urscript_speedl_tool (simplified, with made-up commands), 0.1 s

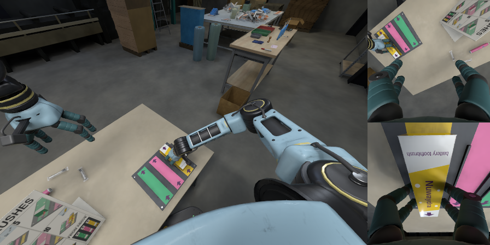R -59 681 306, -25 94 21, -64 0 -77, 46, tips 19 -31 131, 19 31 131, -19 31 131, -19 -31 131. L -335 305 191, 0 100 0, -95 0 -33, 101, tips 19 59 131, 19 -58 131, -19 -59 131, -19 59 131. Base. Head -20 50. Camera 1565, 0 77 64, 100 0 0

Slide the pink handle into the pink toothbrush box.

right: speedl(in_tool([0.000, 0.000, 0.000, 0.00, 0.00, 0.00]), a=5)
right: rq_move(154)
right: set_thumb([0.000, -0.051, 0.005])
right: set_index([0.000, 0.075, 0.010])
right: set_middle([-0.005, 0.085, 0.015])
right: set_ring([0.000, -0.085, 0.015])
left: speedl(in_tool([0.000, 0.000, 0.000, 0.00, 0.00, 0.00]), a=5)
left: rq_move(24)
left: set_thumb([0.000, 0.000, 0.000])
left: set_index([0.000, 0.000, 0.000])
left: set_middle([0.000, 0.000, 0.000])
left: set_ring([0.000, 0.000, 0.000])
set_base([0.000, 0.000, 0.00])
set_head([0.00, 0.00])
